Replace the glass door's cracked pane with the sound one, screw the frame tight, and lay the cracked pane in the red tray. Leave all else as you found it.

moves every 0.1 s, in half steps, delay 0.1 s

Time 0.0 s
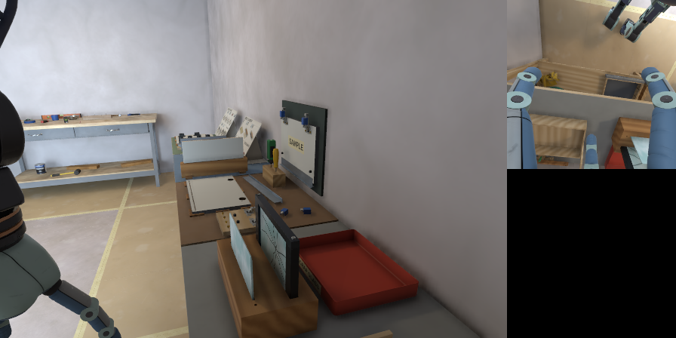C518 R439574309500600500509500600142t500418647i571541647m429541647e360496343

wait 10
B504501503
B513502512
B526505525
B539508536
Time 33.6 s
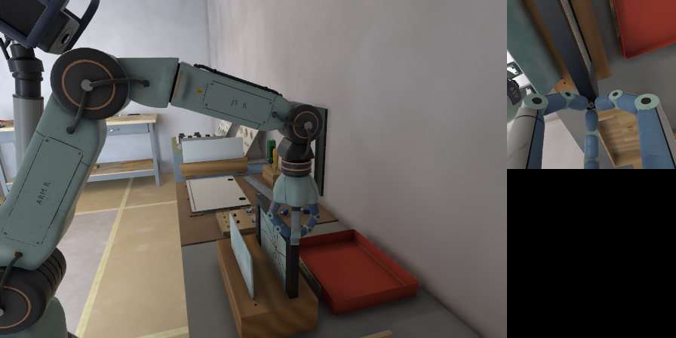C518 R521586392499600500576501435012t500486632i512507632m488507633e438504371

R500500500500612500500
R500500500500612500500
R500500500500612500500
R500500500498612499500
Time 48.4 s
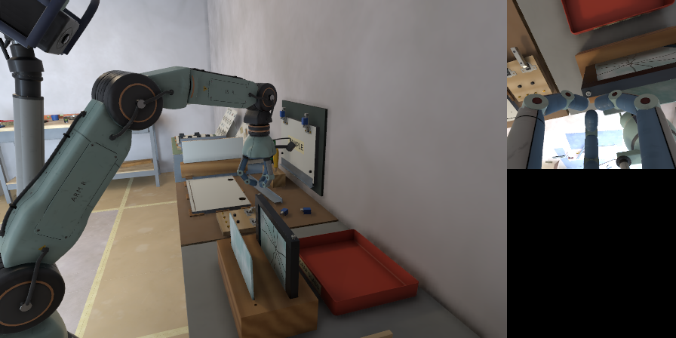C518 R503579454500600500449500414011t500486632i512507633m488507633e441512393

hold
hold
R500510500
R500520500
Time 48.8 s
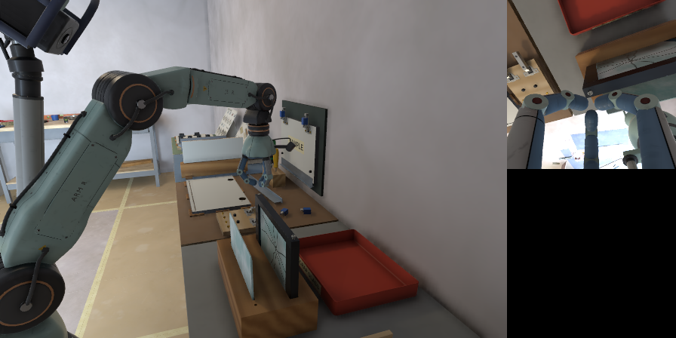C518 R503579454500600500446500416011t500486632i512507633m488507633e441512393

R501526503
R501528503
R499524502
R500518500
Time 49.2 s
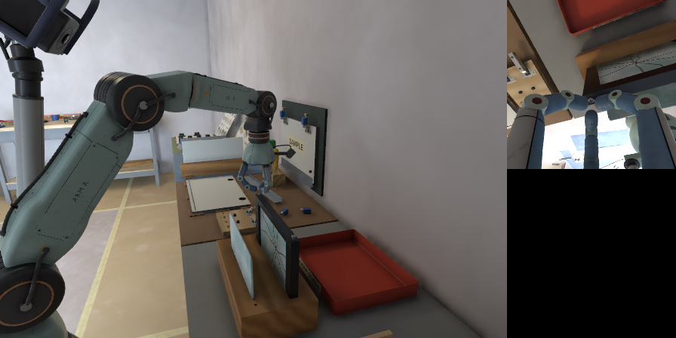C518 R503584454500600500446500416011t500486632i512507633m488507633e441513394

R500514500
R500512500
hold
hold
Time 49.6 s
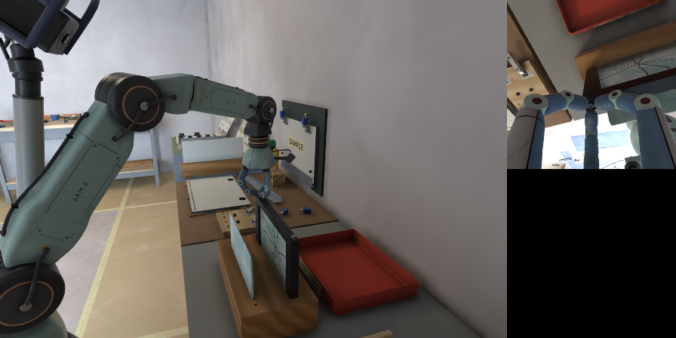C518 R503587454500600500446500416011t500486632i512507632m488507632e441513394

R500500500t500505500i496498500m504498500
R500498500
Ri496498500m504498500
Rt500499500i496498500m504498500
Rt500501499i499499499m501499499
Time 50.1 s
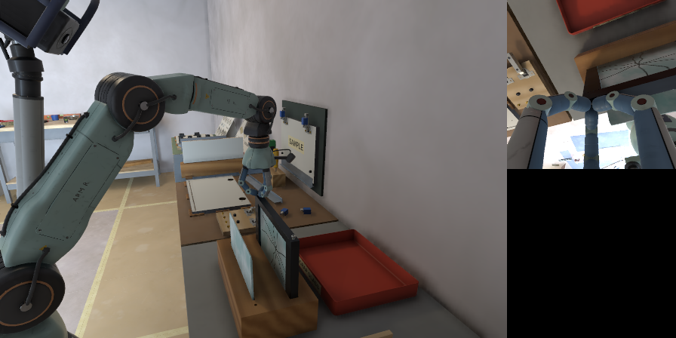C518 R503587454500600500446500416004t500490633i509505633m490506633e441513394

R500500500500492500500t500503498i496498497m504498497
R500502500500452500500i496498496m504498496
R500502500500412500500
R500502500502392501500t500504498i496497497m505498497
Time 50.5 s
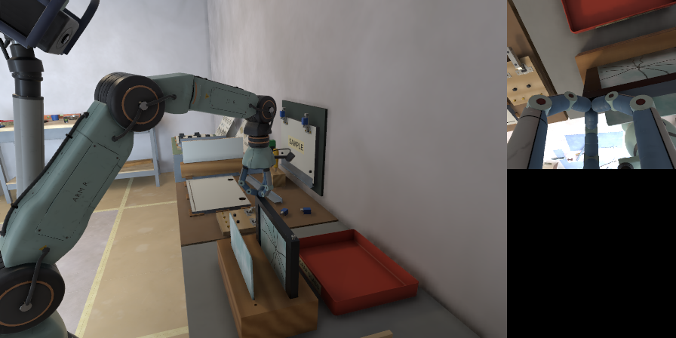C518 R503587454500600500459500409003t500490632i508505632m491505632e441513394

R500502500502390501500i496497496m506497496
R500500500501388498500t500505497i495495496m507497496
R500502500501388498500
R500502500500388500500
